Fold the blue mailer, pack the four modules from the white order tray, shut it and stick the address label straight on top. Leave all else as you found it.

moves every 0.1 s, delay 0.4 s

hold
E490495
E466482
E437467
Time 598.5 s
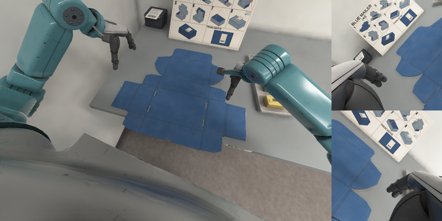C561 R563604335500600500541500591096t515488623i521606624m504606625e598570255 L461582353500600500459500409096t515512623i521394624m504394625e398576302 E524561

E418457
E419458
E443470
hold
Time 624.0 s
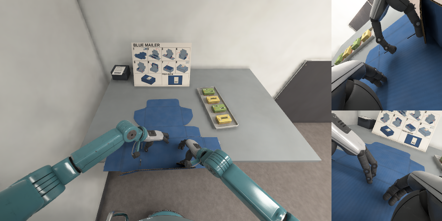C548 R517654316458591500501500600057t516511625i521583625m504583625e584610235 L487658330501600503410502457096t516509622i522395624m504394625e414600270 E500548

Lm503497501
hold
Lm503497502
hold
hold
Rt499499499
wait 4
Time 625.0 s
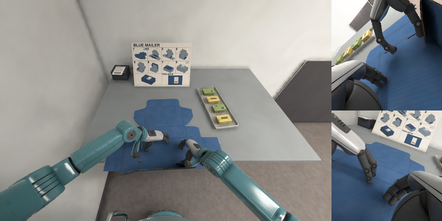C548 R517654316458591500501500600057t514510624i521583625m504583625e584610235 L487658330502600503410503457096t516509622i522395624m504394626e414600270 E500548

Rt500500501
Lt496498500m502496500
hold
hold
hold
Rt501499500
hold
Lm503496501
hold
hold
hold
hold
Lt497499500
hold
hold
hold
Rt501499499
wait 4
Rt500499501
hold
Lm503495500
hold
hold
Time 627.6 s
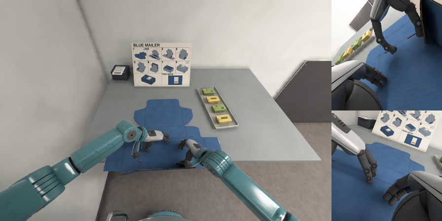C548 R517654316458591500501500600057t515511624i521583625m504583625e584610235 L487658330502600503410503457096t516509622i522395624m504394625e414600270 E500548

hold
R503486505t500497500i500502500m500503500 L498503496
R506471508t500491500i500508500m500508500 L498491495496501503500
R507463510t500483499i500513500m500513500 L501487492497494502500t500502501
R507464510499500500500t500479498i500516500m500516500 L502489490500485501500t502504501m499503500
R512472521495499503500t500482497i500512500m500516500 L504495489500481501500m497504500
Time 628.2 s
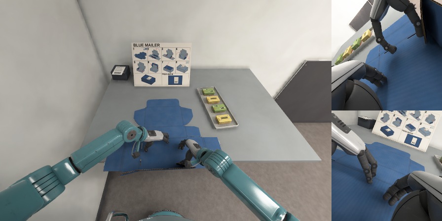C548 R517654316458591500501500600057t515510625i521583625m504583625e584610235 L487658330501600503410502457096t516509622i522395624m504394625e414600270 E500548

R519482532490497506500t500491498i500506499 L506497493500481500500m498504500
R529492534490496508500t500499500i500504499 L509499496500481500500m499502500
R536501528493495508500t500502501 L509500497500481500500
R540511520497496509500 L510500497501481500500
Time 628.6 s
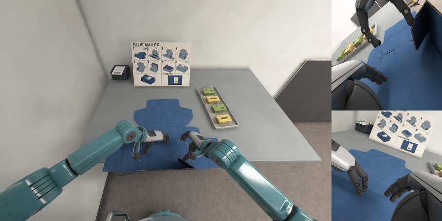C548 R520639320457590499501501600093t515491624i521600626m504599626e588607243 L487654326499600500416499445096t514511623i522395624m506391625e413602266 E500548

R541519515500497509500 L510501498501480500500
R540526512501498508500 L510501499500480500500
R538529511501498508500 L509501498500481500500
R537530512500499508500 L508501498500481500500
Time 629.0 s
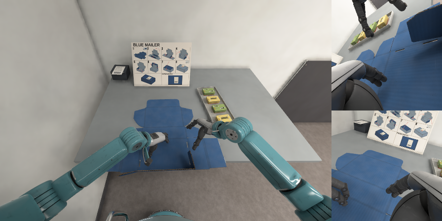C548 R530636331449585486494513599096t515486623i521604625m504606626e594602251 L490653324499600499432499427096t515512623i522395624m504393625e417606260 E500548

R533529512500499508500 L507501498500481500500
R520519508 L505501497500481500500
L504501497501481500500
R500501500500500500500 L503500495501481500500
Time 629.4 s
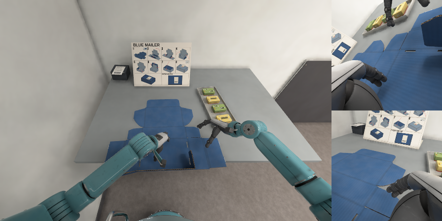C548 R547645337440578484489511599096t515487623i521605624m504606626e600598251 L494653323500600499455499411096t515512623i522395624m504393625e427610255 E500548

L502501495500482501500
L501505496500488501500
L500509496
L500510496
